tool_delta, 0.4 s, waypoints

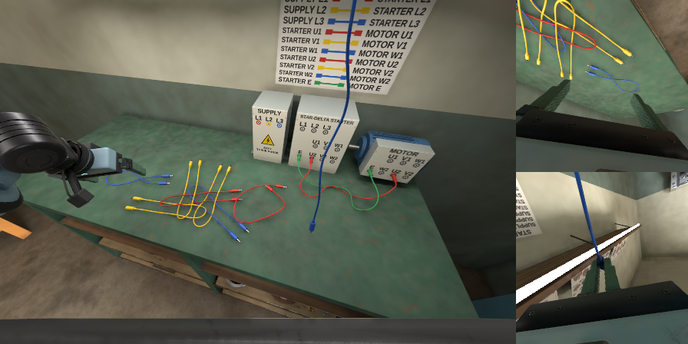R 77 -149 288, -67 9 73, -74 -2 -67, 10. L -380 340 319, -10 86 49, -98 0 -21, 110. Base. Head 0 46. Camera 1348, 0 72 70, 100 0 0

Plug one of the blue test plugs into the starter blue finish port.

R548510468490504499490 L500500500 B500500500
